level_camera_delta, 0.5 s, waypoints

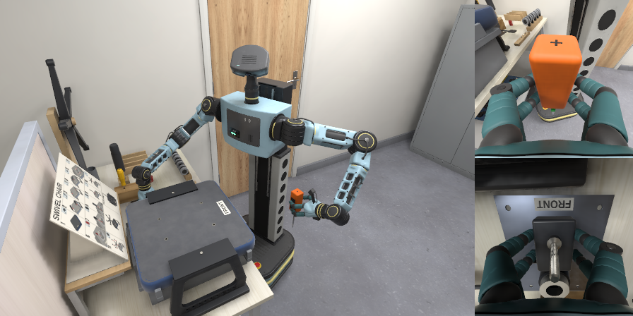R -469 954 1052, 3 100 -6, -91 0 -42, 51, tips 19 -33 130, 19 34 131, -19 34 131, -19 -33 131. L 249 820 927, -54 40 74, 81 0 59, 35, tips 18 27 130, 19 -24 130, -19 -25 130, -19 26 131. Base. Camera 1635, -1 52 85, 100 2 0

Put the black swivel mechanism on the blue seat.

R501454498500500499485t500529490i500455480m500456481r500542482 L500499500500500500486t500472490i503538480m503540478r503459478 B500500500
